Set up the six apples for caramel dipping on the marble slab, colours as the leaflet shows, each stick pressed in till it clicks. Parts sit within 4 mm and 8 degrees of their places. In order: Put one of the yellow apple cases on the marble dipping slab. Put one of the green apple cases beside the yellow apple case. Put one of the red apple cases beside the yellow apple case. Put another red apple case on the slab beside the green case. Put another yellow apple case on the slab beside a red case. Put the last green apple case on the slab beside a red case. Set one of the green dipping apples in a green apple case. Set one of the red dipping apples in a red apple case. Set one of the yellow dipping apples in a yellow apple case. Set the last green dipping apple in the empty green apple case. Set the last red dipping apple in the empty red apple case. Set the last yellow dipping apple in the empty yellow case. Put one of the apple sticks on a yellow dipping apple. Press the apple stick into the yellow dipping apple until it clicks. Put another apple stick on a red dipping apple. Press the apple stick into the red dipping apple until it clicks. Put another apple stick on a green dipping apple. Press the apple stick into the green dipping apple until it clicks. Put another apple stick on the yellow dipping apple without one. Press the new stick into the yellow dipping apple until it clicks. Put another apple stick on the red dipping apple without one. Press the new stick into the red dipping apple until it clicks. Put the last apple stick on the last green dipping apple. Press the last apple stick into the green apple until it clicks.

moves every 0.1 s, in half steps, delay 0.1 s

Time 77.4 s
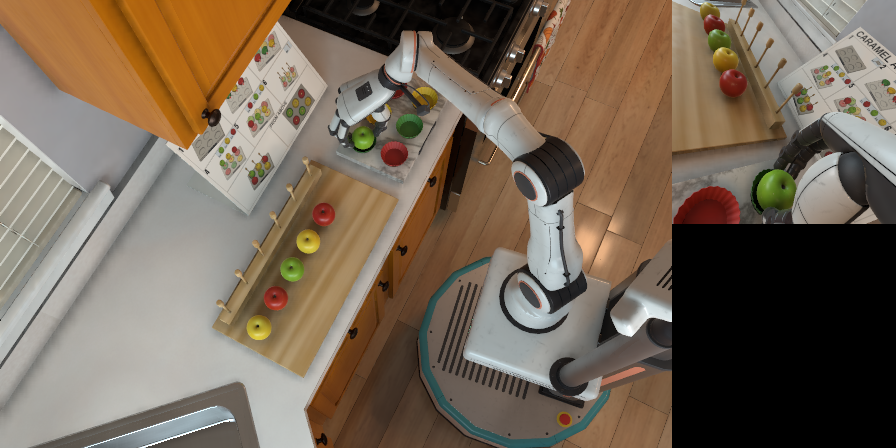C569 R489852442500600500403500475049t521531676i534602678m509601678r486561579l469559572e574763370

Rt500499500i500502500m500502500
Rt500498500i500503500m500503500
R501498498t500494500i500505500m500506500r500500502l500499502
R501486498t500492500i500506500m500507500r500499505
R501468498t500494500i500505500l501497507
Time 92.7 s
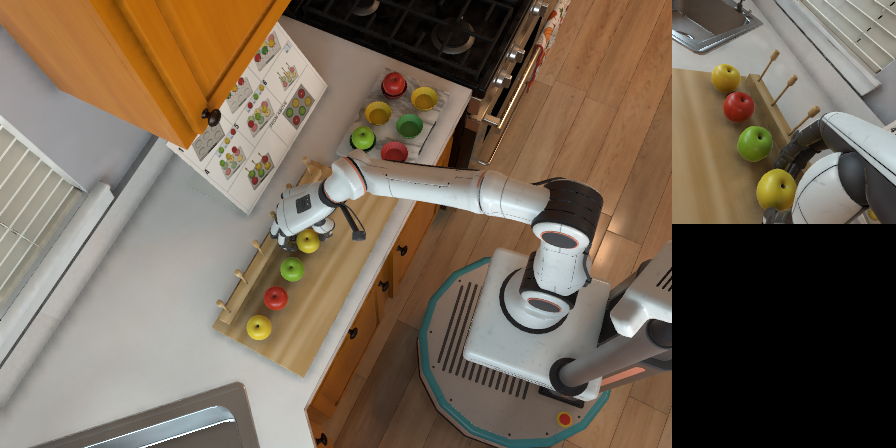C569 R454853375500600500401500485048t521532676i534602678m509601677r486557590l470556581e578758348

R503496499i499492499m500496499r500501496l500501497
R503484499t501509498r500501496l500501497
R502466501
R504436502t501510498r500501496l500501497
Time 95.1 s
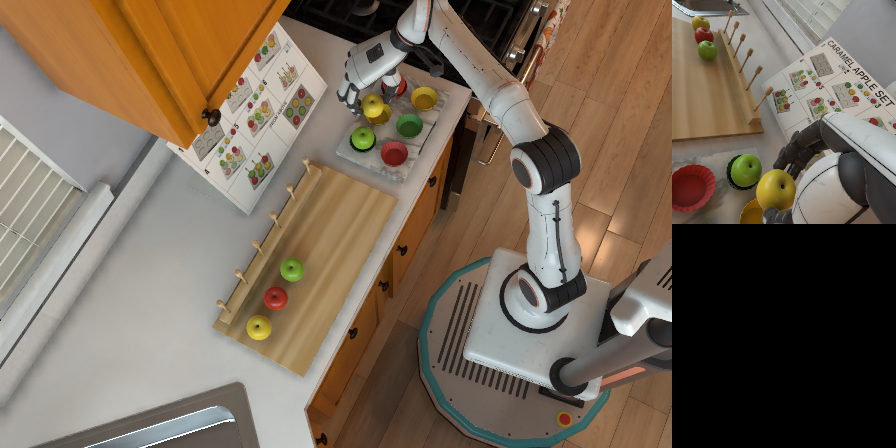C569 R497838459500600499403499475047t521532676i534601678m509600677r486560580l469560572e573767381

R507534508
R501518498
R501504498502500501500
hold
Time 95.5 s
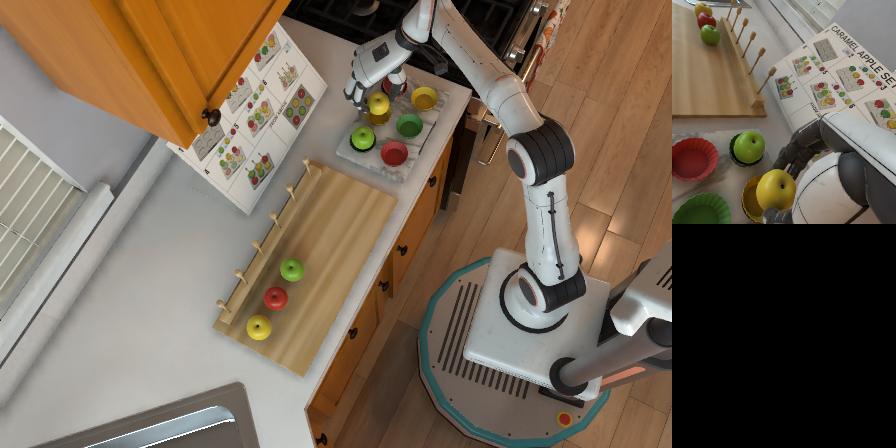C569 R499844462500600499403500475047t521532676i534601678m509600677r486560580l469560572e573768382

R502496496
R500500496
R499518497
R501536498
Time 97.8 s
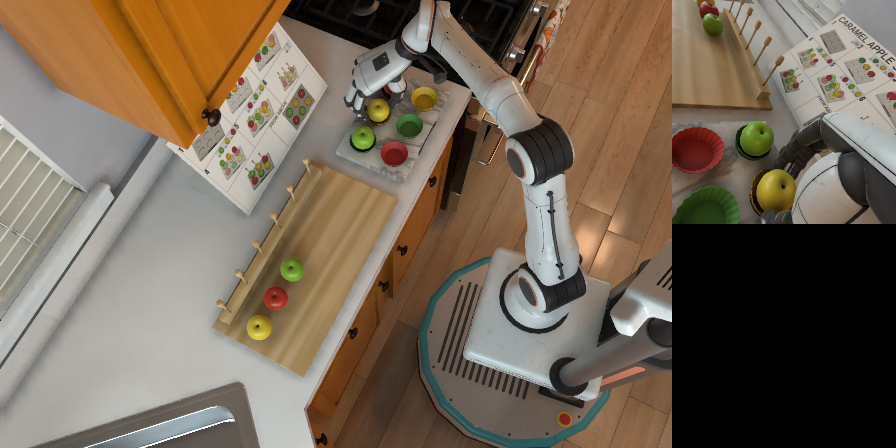C569 R499852462500600500403500475053t521529677i534604678m509602677r486561579l469560572e573768383

R501464498t500494500
R501436498r500498510l501497508
R498416492m500502500r500498507l500499505
R487418470r500500505l500500504
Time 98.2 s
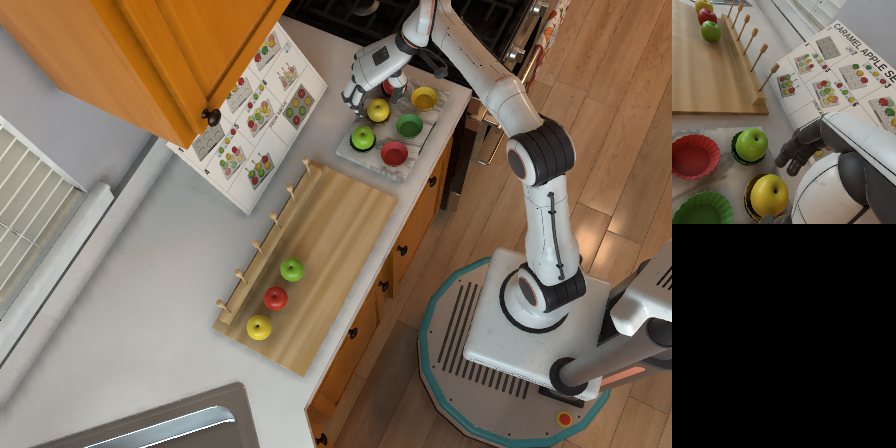C569 R499842462499600500403499475067t521522677i534611678m509610678r486558588l469556579e573767381

R471438444r500500503l500500502
R458464421500502500500r500500503l501500502
R453486409l501500502
R451498406500502500500r500499502l501500502
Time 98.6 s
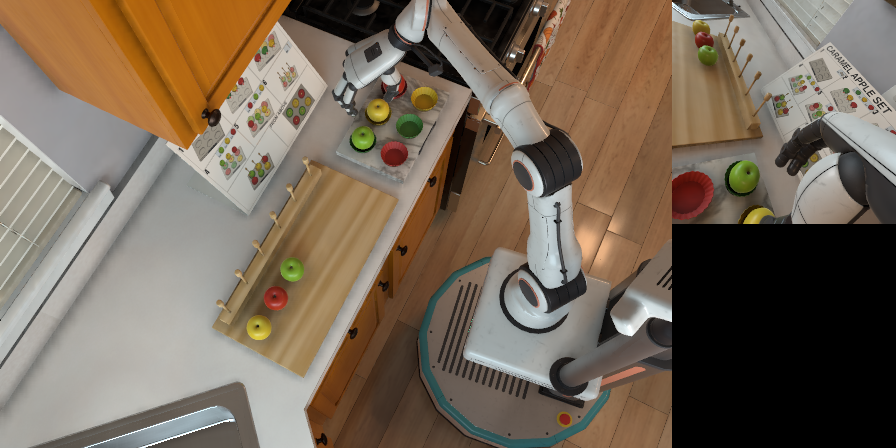C569 R492831449499600500403500476068t521522677i534611678m509611678r486558592l469556582e575762370

R453500406500504500500l500499502
R452498404
R453496406499502502500
R453498406499502502500
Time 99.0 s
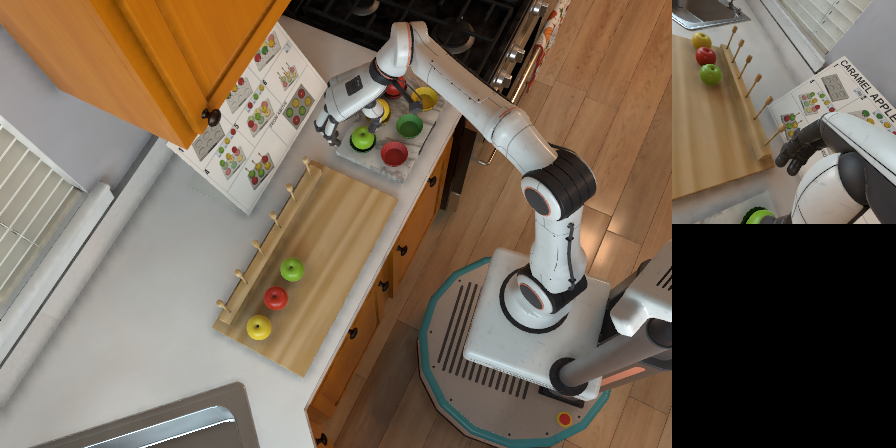C569 R481831428500600500402500478068t521522677i534611678m509611678r486557594l469556585e578759358

R453498406499502502500l501500500
R453498406499502502500
R452498408499502502500
R452498408499502502500
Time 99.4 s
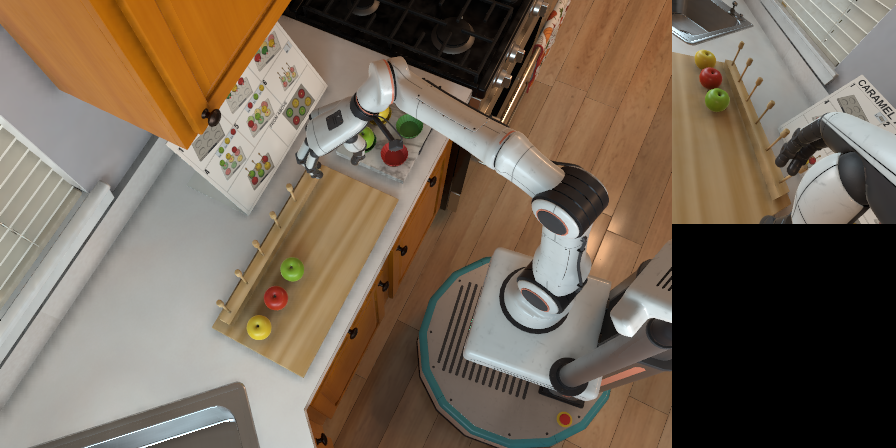C569 R472831410500600500402501480068t521522677i534611678m509611678r486557594l470556585e580758352

R453498409499502502500
R454498407499502502500
R454498407499502502500
R452498408499502502500
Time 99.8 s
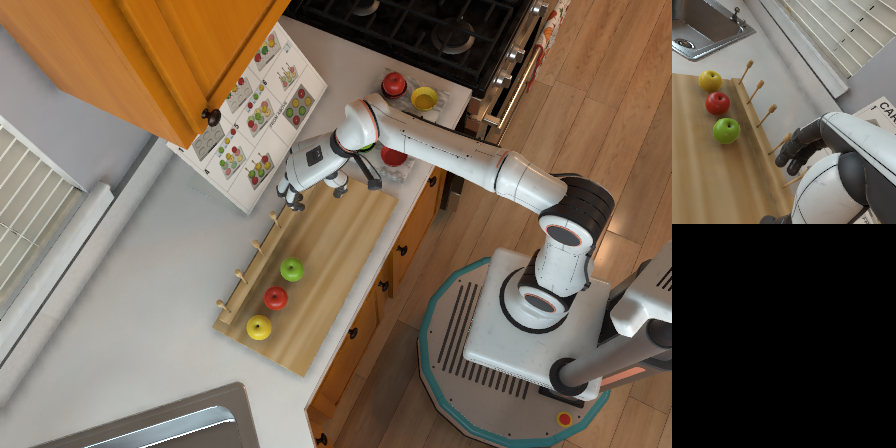C569 R460831387501600500402501482068t521522677i534611678m509611678r486557594l470556585e582757347

R451498410499502502500
R452498408499502502500
R454504412498502504500
R462526427498502504500
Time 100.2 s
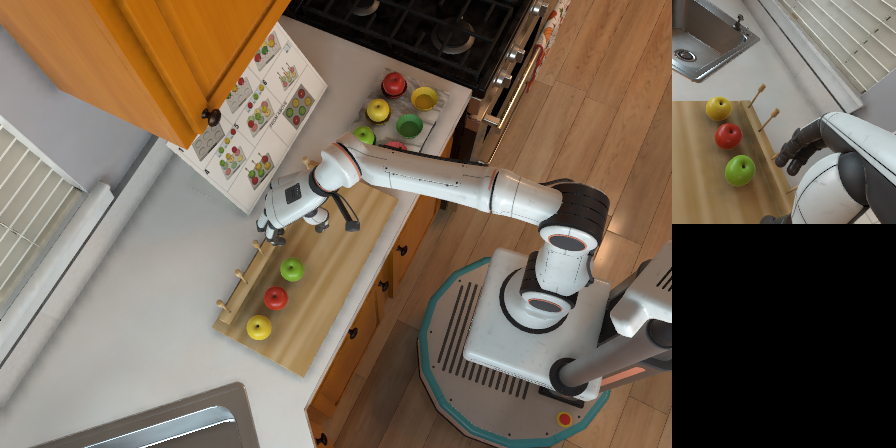C569 R449831366501600501401501484068t521522677i534611678m509611678r486557594l470556585e579757346

R473548449499502502500
R486552475
R497540494
R502520501
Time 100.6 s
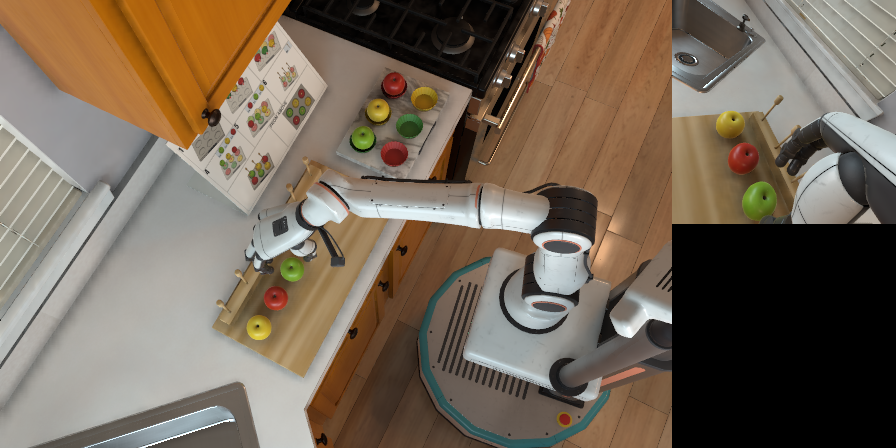C569 R444840357501600501401501485068t521522677i534611678m509611678r486557594l470556585e576758345

hold
hold
hold
hold
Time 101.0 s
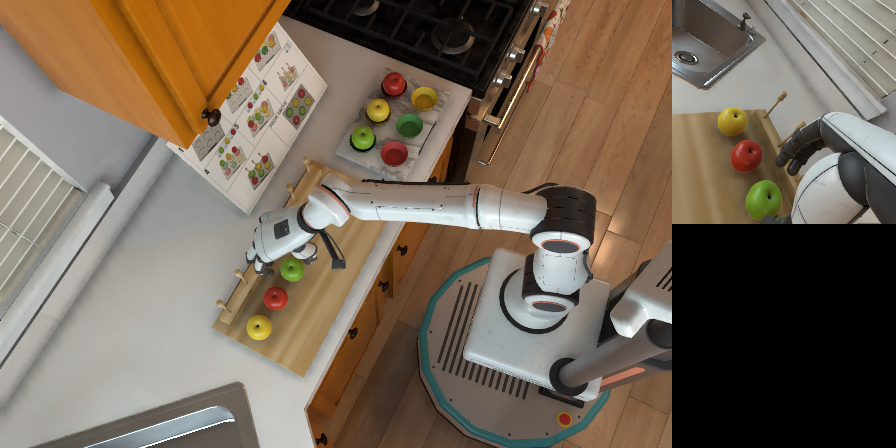C569 R444842357500600500401500485068t521522677i534611678m509611678r486557594l470556585e576758345

R503498504
hold
hold
hold
R504526502
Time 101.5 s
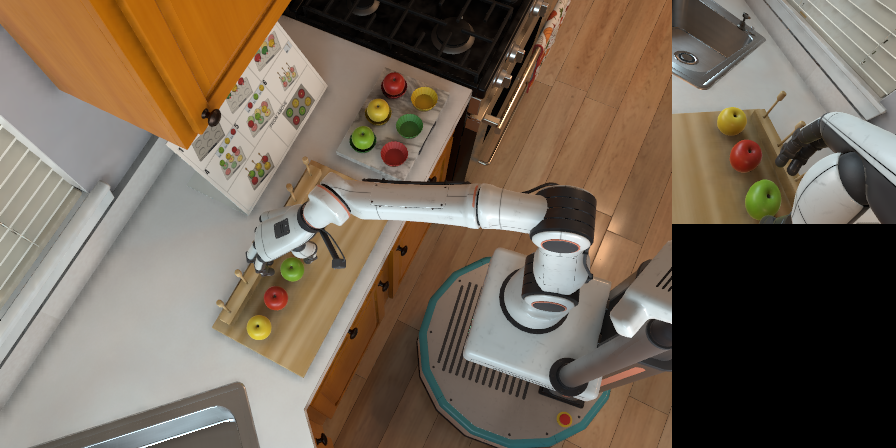C569 R444842357500600500401500485068t521522677i534611678m509611678r486557594l470556585e576758346

R504550502
R502550501
R502534501
R503516499
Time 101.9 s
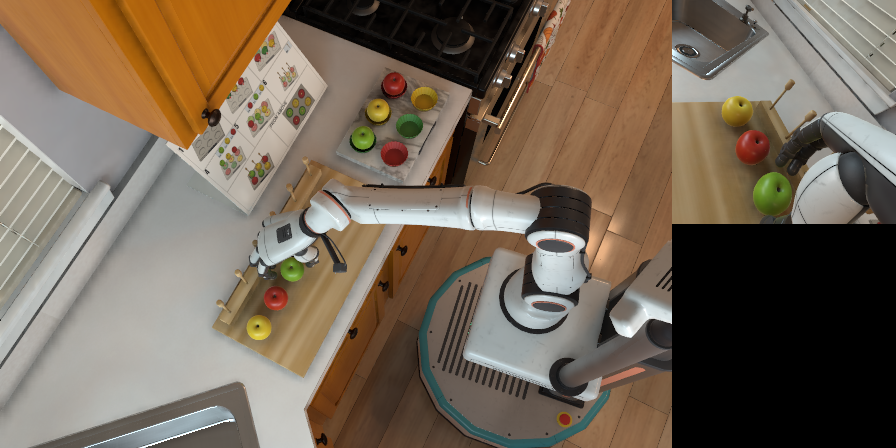C569 R444851357500600500401500484068t521522677i534611678m509611678r486557594l470556585e574758346

hold
hold
hold
R502500501t500503500i500496500m500497500
R502502501t500509500i500491500m500491500
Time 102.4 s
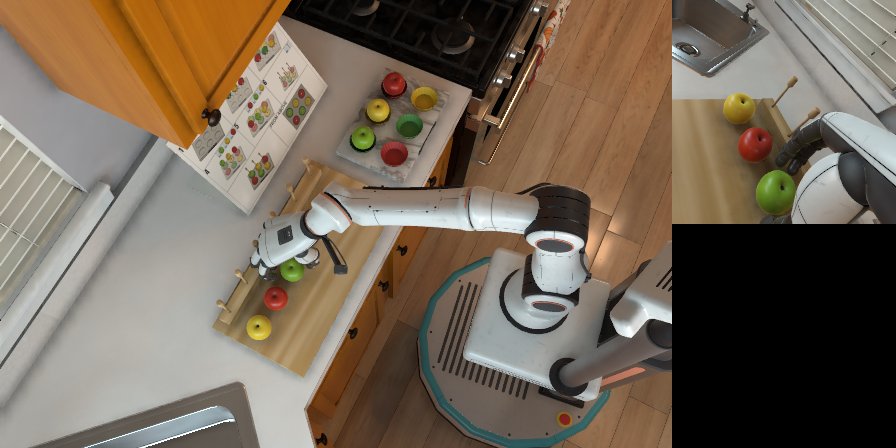C569 R444852357500600500401500484068t521522677i534611678m509611678r486557594l470556585e574758346

Rt500512500i500487500m500488500
Rt500501500i499498500m500499500
Rt501503499i499498499m500499499r500501498l500500499
Rt501507499i499497499m500498499r500500496l500500496
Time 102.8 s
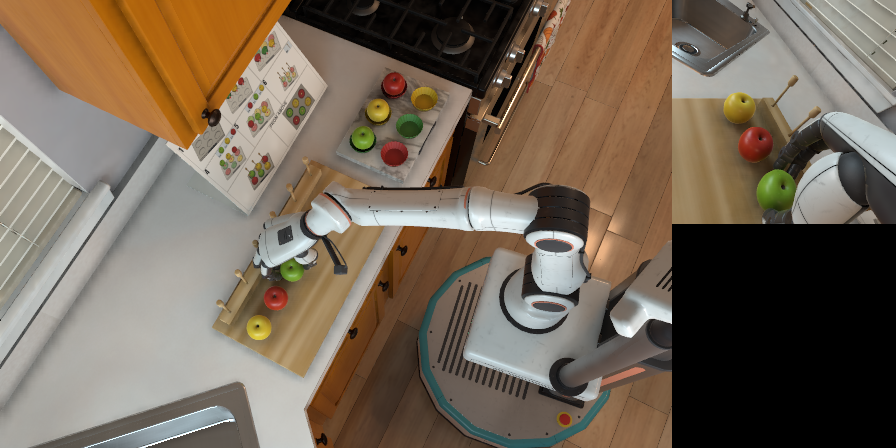C569 R444853357500600500401500484053t521529677i534603679m509603678r486557594l470556585e574758346

Rt501511499i500493499m500494499r500500496l501500496
Rr500500496l501501496
Rt500509498i499493499m500496499r500500496l501501496
R502496501i499493499m500496499r500500496
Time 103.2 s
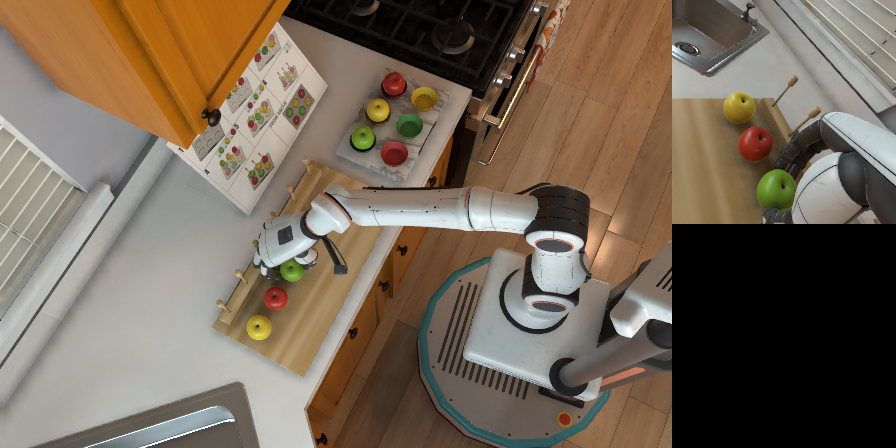C569 R444853357500600500401500484048t521532677i534601678m509601678r486557589l470556580e574758346

R502482501r500501496l500501497
R504460502t501510499r500501496l500501497
R507430504
R512412511r499501497l500501497
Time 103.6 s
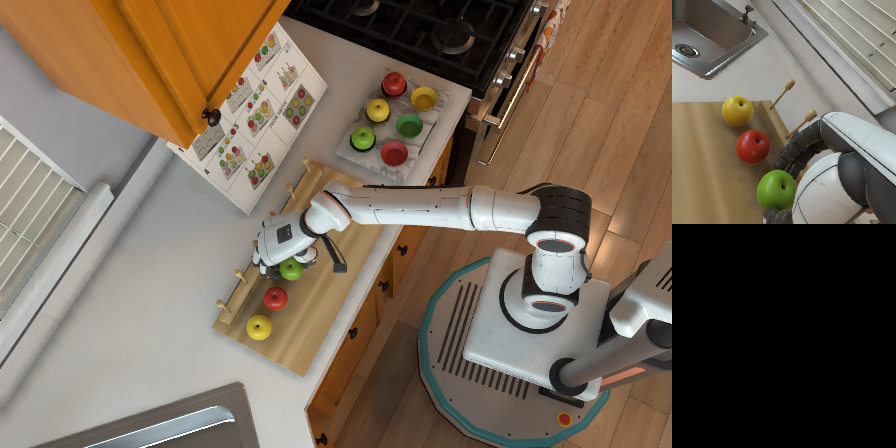C569 R444849357500600500401500484048t521531676i534601678m509600677r486558584l470558576e575758346

R534426539
R555458566500498500500t502510498r499502498l500501498
R569484582
R573496589498496499500
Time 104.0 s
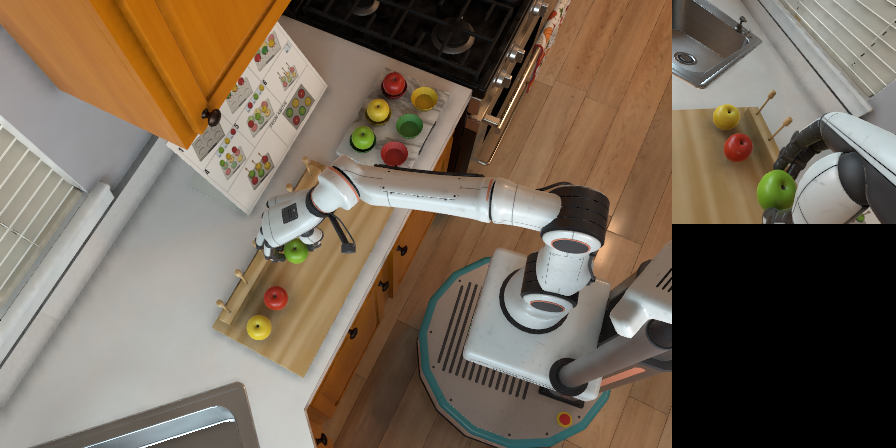C569 R451835365499600500401499484048t521531677i534601678m509600677r486559581l469559573e582757345

R573500589r500502498
R573500589501498498500
R573500589502498496500
R573500589502496496500
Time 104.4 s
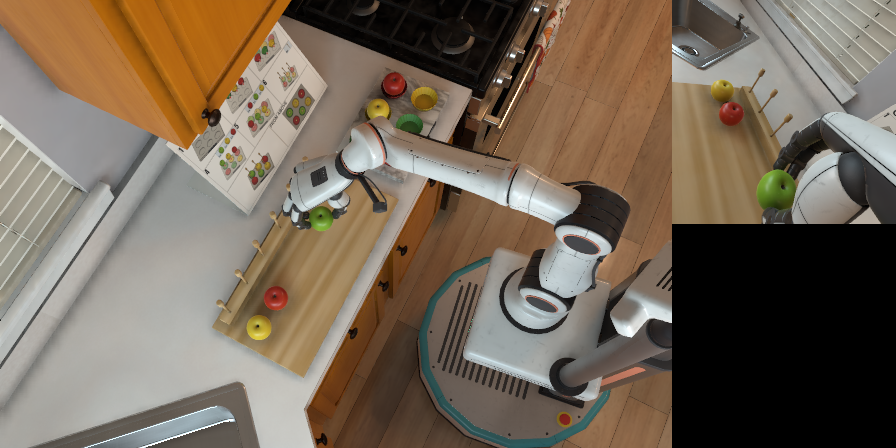C569 R468834386498600500402498482048t521531677i534601678m509600677r486561579l469559572e588757344

R572502586
R573502589501498498500
R571502588499498497500
R571500588500496496500
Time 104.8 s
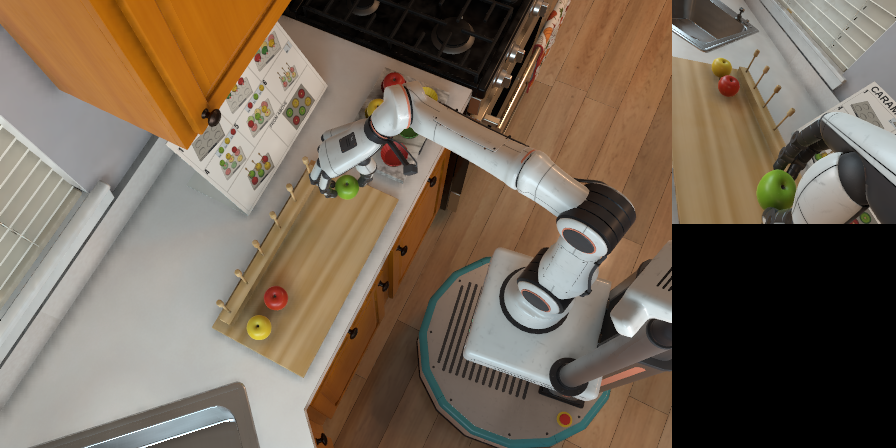C569 R483834406498600500402498480048t521531677i534601678m509600677r486561579l469559572e588757346

R571500588
R571502588502498496500
R573502589501498498500
R571502588501496498500
